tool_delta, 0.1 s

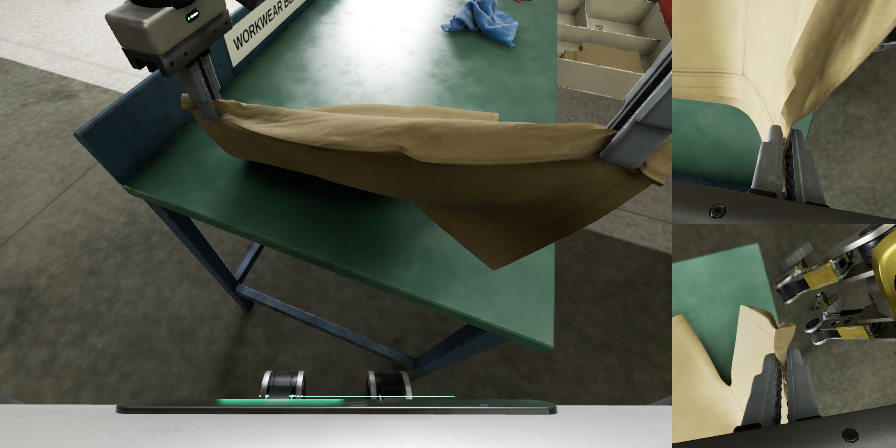R 189 131 149, -7 98 -17, -38 -18 -91, 7. L -161 238 332, 0 100 0, -38 0 -92, 5. Base. Head 0 57. Camera 644, 0 84 54, 100 0 0

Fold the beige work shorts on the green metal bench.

R500500500500500500499 L500500500500500500499 B500500500 E501500
